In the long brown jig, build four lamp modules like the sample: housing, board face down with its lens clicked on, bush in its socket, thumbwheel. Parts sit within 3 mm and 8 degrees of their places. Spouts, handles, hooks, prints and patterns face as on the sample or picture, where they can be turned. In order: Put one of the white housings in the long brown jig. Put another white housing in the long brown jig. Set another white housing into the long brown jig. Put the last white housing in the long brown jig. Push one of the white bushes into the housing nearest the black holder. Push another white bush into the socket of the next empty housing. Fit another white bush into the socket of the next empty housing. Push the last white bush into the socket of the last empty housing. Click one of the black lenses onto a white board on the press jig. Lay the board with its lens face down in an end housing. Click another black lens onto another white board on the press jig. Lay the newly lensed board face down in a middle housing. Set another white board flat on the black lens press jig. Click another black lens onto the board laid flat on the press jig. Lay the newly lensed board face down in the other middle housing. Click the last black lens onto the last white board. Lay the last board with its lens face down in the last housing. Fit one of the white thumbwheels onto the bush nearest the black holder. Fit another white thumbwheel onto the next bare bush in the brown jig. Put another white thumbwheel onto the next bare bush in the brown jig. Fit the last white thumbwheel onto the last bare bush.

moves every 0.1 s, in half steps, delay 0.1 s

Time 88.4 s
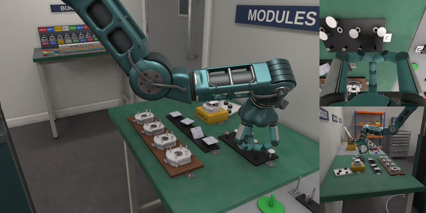C525 R561597387500600500491500400004t500490636i509505637m491505637e491540374

R377476508m503497497
R373484509m503497497
R375494509m503497498
R391510506m503497498
R416522504500498503500
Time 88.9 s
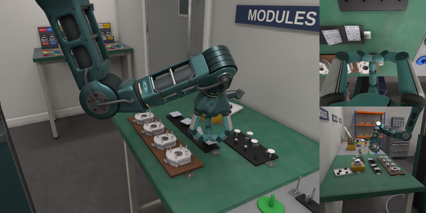C525 R528590389501600500490500401003t500490636i508505636m491505636e462551377

R451526504
R480524504
R496516501
hold
hold
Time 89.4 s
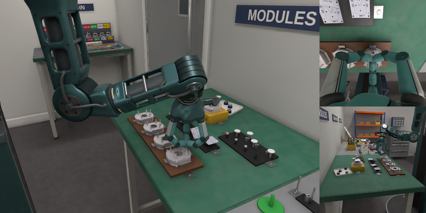C525 R516595390500600500490500400003t500490636i508505636m491505636e450552377

hold
hold
hold
R500500500
hold
Ri498498498m503497498
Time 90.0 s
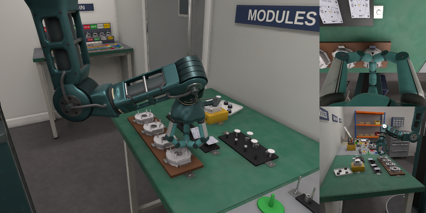C525 R516596390500600500490500400003t500490636i508505636m491505636e450552377

Ri498498498m503497498
Ri498498498m503497498
R500504500i498498498m503497497
R500508500m503497497
Rm503497497
